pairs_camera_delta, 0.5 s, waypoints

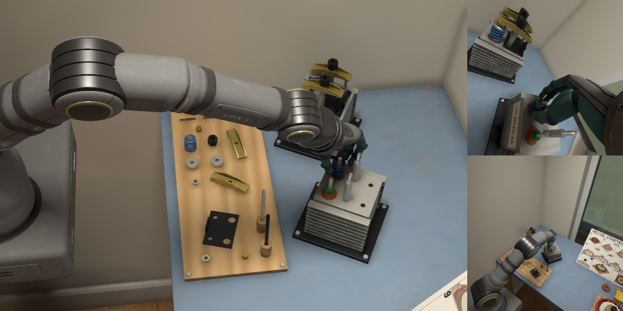R 178 13 1228, 2 66 75, 83 -43 35, 29, tips 12 19 105, 20 60 105, 5 60 106. Base. Camera 1071, 0 -64 -77

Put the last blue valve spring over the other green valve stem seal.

position x=-7 y=-28 z=-28 grip=+5 thumb thumb_x=+0 thumb_y=-3 thumb_z=+0 index index_x=+0 index_y=+3 index_z=+0 middle middle_x=+0 middle_y=+3 middle_z=+0 | base forward=+0 left=+0 turn_left=+0.0
